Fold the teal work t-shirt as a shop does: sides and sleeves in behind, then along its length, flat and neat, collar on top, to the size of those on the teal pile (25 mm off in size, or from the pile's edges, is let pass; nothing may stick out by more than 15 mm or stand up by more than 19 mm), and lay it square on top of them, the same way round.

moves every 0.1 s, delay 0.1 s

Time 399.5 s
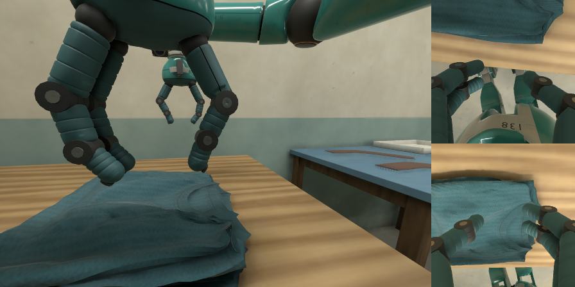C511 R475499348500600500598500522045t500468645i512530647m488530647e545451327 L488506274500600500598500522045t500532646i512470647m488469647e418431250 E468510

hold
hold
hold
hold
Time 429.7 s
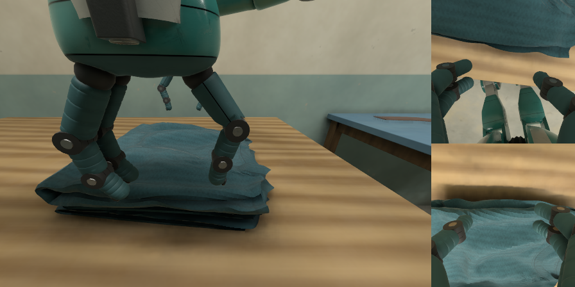C525 R474516358500600494600501509073t500454646i512544647m488544647e535459317 L489518274500600507600499509072t500545645i512456647m488456646e420432265 E478524

R506478493502502499500 L494482503498501501500e492488492
R505479493 L494483503498501500500
R504480493501501500500 L494484503
R503481493 L494484503499501500500
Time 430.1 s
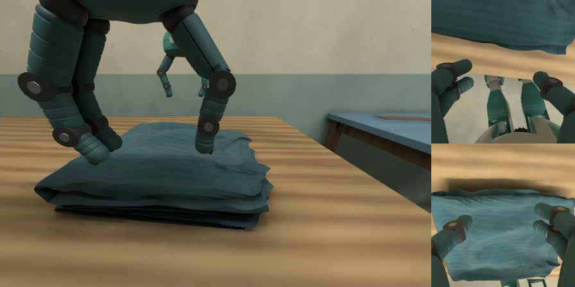C525 R477504355500600497600500506073t500454646i512544647m488544647e540453318 L486509276500600504600500507072t500545645i512456647m488456646e416427262 E478524

R503483492501500500500 L494486503498501500500
R503485493501500500500 L495487503
R503486494501501500500 L496488503499501500500
R502489494 L497490503
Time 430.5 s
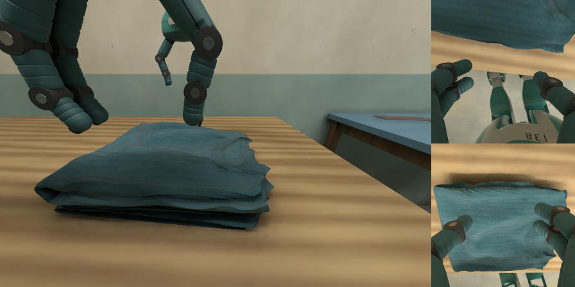C525 R479497352500600499600500506073t500454646i512544647m488544647e544449318 L483503277500600502600500506072t500545645i512456647m488456646e413425259 E478524

R501490494 L497492503499500500500
R501492496 L497494502
R501494497501500500500 L498496502
L499498501
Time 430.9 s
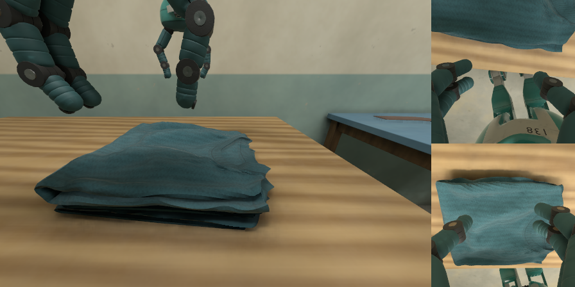C525 R479493350500600499600500505073t500454646i512544647m488544647e546447318 L482500278500600501600500506072t500545645i512456647m488456646e412425258 E478524

hold
hold
E502498
E517485
R500500500 E540466
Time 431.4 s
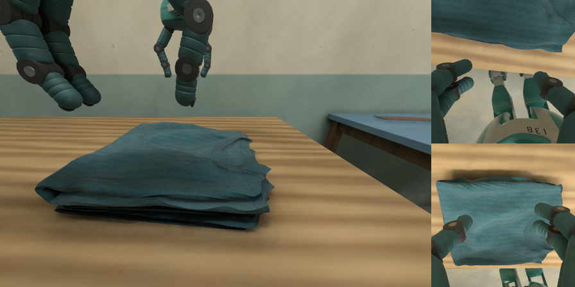C524 R480493349500600500600500505073t500454646i512544647m488544647e547447318 L482499278500600501600500505072t500545645i512456647m488456646e412425258 E478524

E556452
E552455
hold
hold
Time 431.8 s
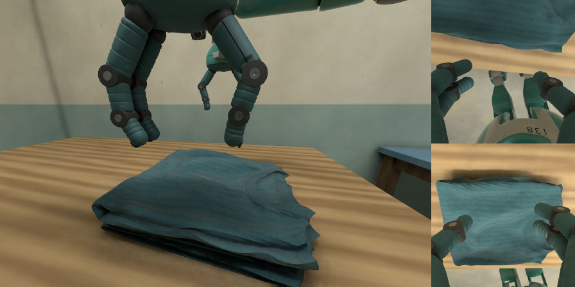C515 R504497350500600500599500486073t500454646i512544647m488544647e564451307 L493504280500600501599500487072t500545645i512456647m488456646e420429273 E489515

hold
hold
hold
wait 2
R501502502499500500500t500505500i500495500m500495500 L503502498t500498500i500501500m500501500
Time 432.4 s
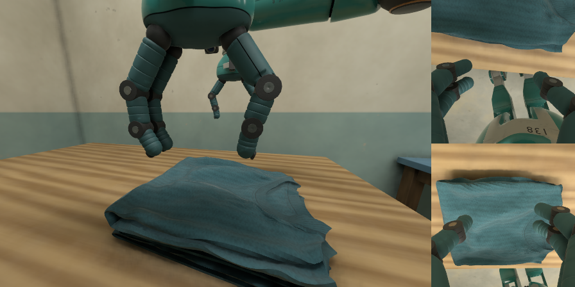C512 R510499350500600500598500481073t500454646i512544647m488544647e568452304 L496505280500600501598500481072t500545645i512456647m488456646e423430277 E492512

R502505504 L506504497t500494500i500504500m500505500
R503508506498499500500t500505500i500495500m500495500 L509506496501500500500t500498500i500502500m500502500
R504509507498499501500t500505500i500495500m500495500 L510507495502500500500t500493500i500506500m500506500
R504510508498499501500t500501500i500499500m500499500 L510509494502499500500t500501500i500501500m500500501
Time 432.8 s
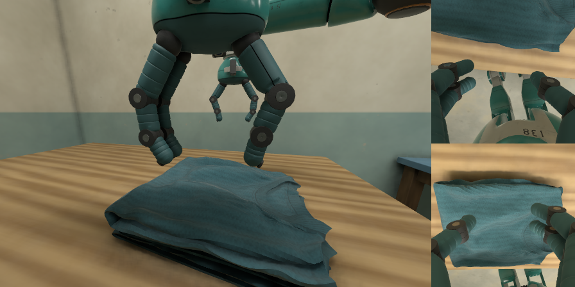C512 R511501352500600498598500482064t500459646i512540647m488539647e567453304 L499507279500600502598500482066t500541645i512458647m488459646e425431278 E492512

R504512508498499501500t500505499i500496499m500496499 L511511493502499500500
R504515508498499500500t500502500i500498500m500498500 L512512493502499499500m500498500
R505517509497499500500t500505500i500496500m500496500 L512513494502499499500e515499502
R505519509497499501500t500500501i500500501m500499500 L512515494503499499500
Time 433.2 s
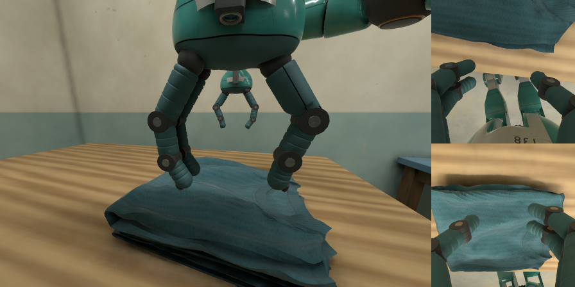C512 R513507355499600494599500483056t500463645i512536646m488536646e565457305 L504512276501600505599500483065t500542645i512460647m488459647e431431280 E492512

R504520508497499501500i500499500 L512516493
R504522507497499501500t500499500i500501500 L511517493502499500500
R503522506498498501500 L510518495503499500500
R503523505498498501500 L509518495502499499500
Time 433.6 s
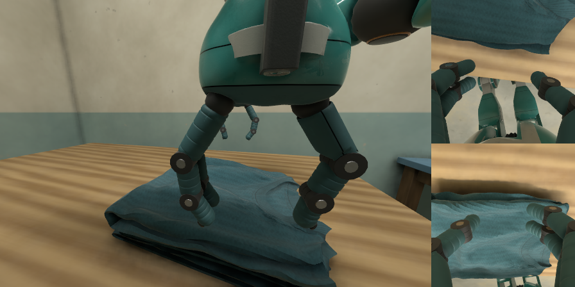C512 R515516359497599489599501485055t500463646i512536647m488535646e562462305 L509519273501600508599500485066t500542645i512460647m488459647e439433281 E492512

R503522505497499501500 L508518495502499499500
R502522504 L506518497
R502522503498499500500 L505518497501500499500
R502521502498499500500 L505517498501500499500
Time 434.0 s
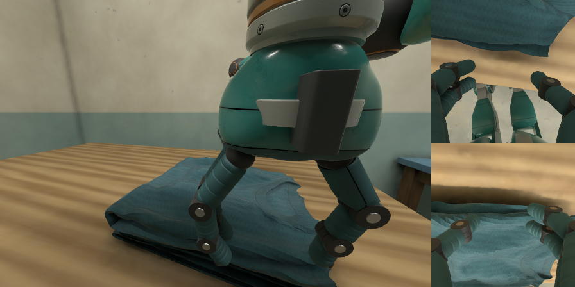C512 R516526360497599486599502487055t500463646i512536647m488535646e559467306 L512527272502599511599500486066t500542645i512460647m488459647e446436283 E492512

R501521501498499501500 L503516498502499500500
R500519501 L503515499
R500517500 L502513499
R500516499 L501512500e506506501
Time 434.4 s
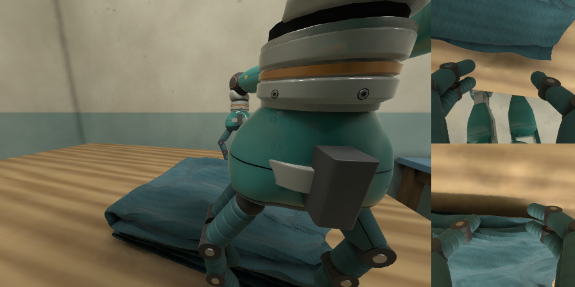C512 R516534361496599483599502488055t500463646i512536647m488535646e555472306 L514533271502599513599500487066t500542645i512460647m488459647e450441284 E492512

R500514500499499500500 L501511501e506504500
R500512500 L501510501
R500510499 L500508500
R500505499 L500504500
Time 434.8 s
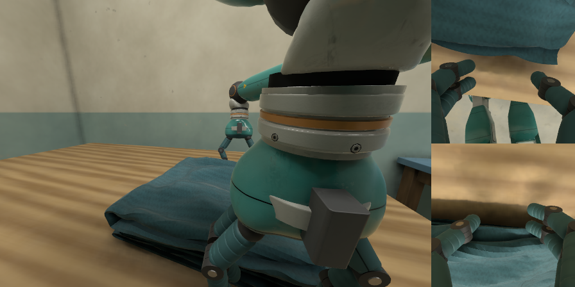C512 R516540361496598482599502489055t500463646i512536647m488535646e554476305 L514538271502599513599500487066t500542645i512460647m488459647e452443284 E492512

R500501500
hold
hold
hold
R500500499 L500500501501500499500
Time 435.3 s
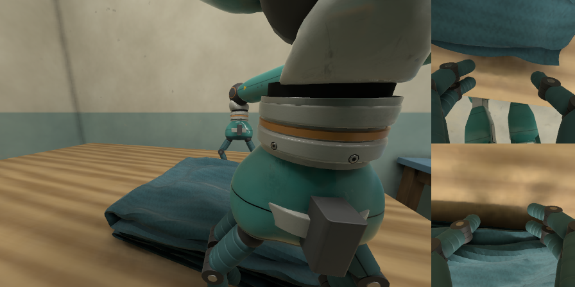C512 R516541361496598483599502489055t500463646i512536647m488535646e554477305 L514539271502599513599500487066t500542645i512460647m488459647e452444285 E492512

R499499498 L500500502501500498500
R499500497 L500500503
R499500497 L501500503
R500500497 L501500504
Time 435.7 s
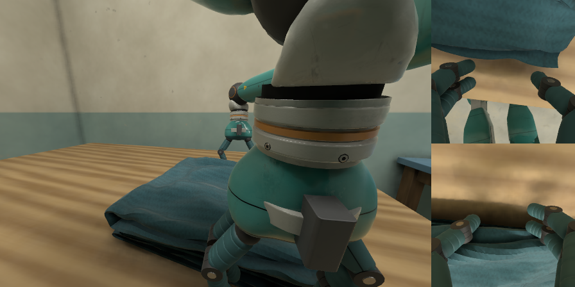C512 R516541360496598483599502489055t500463646i512536647m488535646e555476305 L514539272504599514599498487066t500542645i512460647m488459647e451444285 E492512

R499499497 L501500504
R499499496 L501500505
R499500496 L501500505
R499500496 L501500505
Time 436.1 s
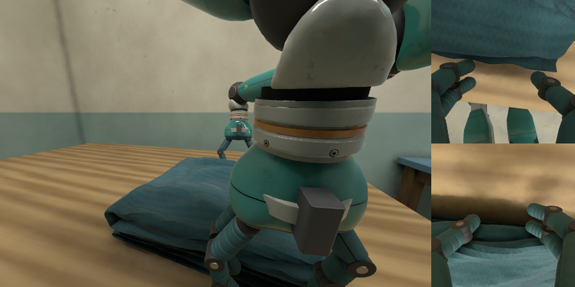C512 R516541358496598483599502489055t500463646i512536647m488535646e557476305 L515539274504599514599498487066t500542645i512460647m488459647e451444285 E492512

R499499496 L501500505
R499499495 L502499506
R499499495 L502499506
R499499496 L501499506
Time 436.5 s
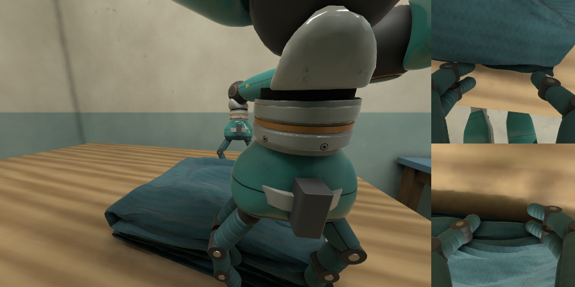C512 R515541356496598483599502489055t500464646i512536647m488535646e560476305 L515539276504599514599498487066t500542645i512460647m488459647e450445285 E492512

R499499496501500500500 L501499505
R499499496 L501499505
R499499496 L501499505
R499498496 L501499505i500499500
